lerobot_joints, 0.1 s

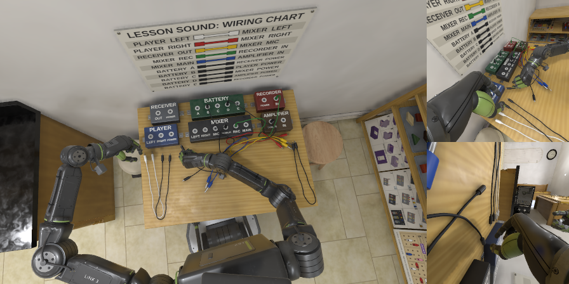R joints 25 14 -45 97 45 -44 -81, 497 71 873, 75 24 -62, -26 96 5, 6, tips 15 32 125, 15 62 126, 7 44 74, -10 40 66, -21 39 60. L joints 95 58 -94 81 130 -69 -25, 496 240 1072, -33 -26 -91, -63 77 1, 6, tips 15 -32 124, 15 -62 126, 6 -43 74, -10 -40 66, -22 -39 60. Torso joints 464. Base. Camera 283 -8 1965, 21 -5 -98, -26 -96 0
{"right_j1.pos": 25.0, "right_j2.pos": 14.0, "right_j3.pos": -45.3, "right_j4.pos": 96.9, "right_j5.pos": 44.8, "right_j6.pos": -43.5, "right_j7.pos": -80.5, "right_grip.pos": 6, "right_thumb_x.pos": 15.3, "right_thumb_y.pos": 31.6, "right_thumb_z.pos": 124.7, "right_index_x.pos": 15.3, "right_index_y.pos": 61.6, "right_index_z.pos": 125.7, "right_middle_x.pos": 6.6, "right_middle_y.pos": 43.9, "right_middle_z.pos": 74.3, "right_ring_x.pos": -9.8, "right_ring_y.pos": 40.3, "right_ring_z.pos": 66.0, "right_little_x.pos": -21.3, "right_little_y.pos": 39.0, "right_little_z.pos": 59.6, "left_j1.pos": 95.5, "left_j2.pos": 57.6, "left_j3.pos": -93.8, "left_j4.pos": 81.1, "left_j5.pos": 130.4, "left_j6.pos": -69.0, "left_j7.pos": -25.5, "left_grip.pos": 6, "left_thumb_x.pos": 15.2, "left_thumb_y.pos": -31.8, "left_thumb_z.pos": 124.2, "left_index_x.pos": 15.3, "left_index_y.pos": -61.8, "left_index_z.pos": 125.6, "left_middle_x.pos": 6.4, "left_middle_y.pos": -43.3, "left_middle_z.pos": 74.2, "left_ring_x.pos": -9.6, "left_ring_y.pos": -40.4, "left_ring_z.pos": 66.3, "left_little_x.pos": -21.5, "left_little_y.pos": -39.3, "left_little_z.pos": 59.6, "t1.pos": 463.6, "forward.pos": 0.0, "left.pos": 0.0, "turn_left.pos": 0.0}

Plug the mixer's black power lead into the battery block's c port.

{"right_j1.pos": 23.7, "right_j2.pos": 13.6, "right_j3.pos": -45.7, "right_j4.pos": 93.8, "right_j5.pos": 46.1, "right_j6.pos": -40.3, "right_j7.pos": -83.9, "right_grip.pos": 6, "right_thumb_x.pos": 15.4, "right_thumb_y.pos": 31.6, "right_thumb_z.pos": 124.9, "right_index_x.pos": 15.5, "right_index_y.pos": 61.7, "right_index_z.pos": 125.7, "right_middle_x.pos": 6.6, "right_middle_y.pos": 43.9, "right_middle_z.pos": 74.4, "right_ring_x.pos": -9.8, "right_ring_y.pos": 40.3, "right_ring_z.pos": 66.4, "right_little_x.pos": -21.0, "right_little_y.pos": 38.9, "right_little_z.pos": 59.9, "left_j1.pos": 95.5, "left_j2.pos": 57.6, "left_j3.pos": -93.8, "left_j4.pos": 81.1, "left_j5.pos": 130.4, "left_j6.pos": -69.0, "left_j7.pos": -25.4, "left_grip.pos": 6, "left_thumb_x.pos": 14.9, "left_thumb_y.pos": -31.8, "left_thumb_z.pos": 124.3, "left_index_x.pos": 15.2, "left_index_y.pos": -62.1, "left_index_z.pos": 125.5, "left_middle_x.pos": 6.3, "left_middle_y.pos": -43.3, "left_middle_z.pos": 74.3, "left_ring_x.pos": -9.6, "left_ring_y.pos": -40.4, "left_ring_z.pos": 66.4, "left_little_x.pos": -21.6, "left_little_y.pos": -39.3, "left_little_z.pos": 58.8, "t1.pos": 463.1, "forward.pos": 0.0, "left.pos": 0.0, "turn_left.pos": 0.0}
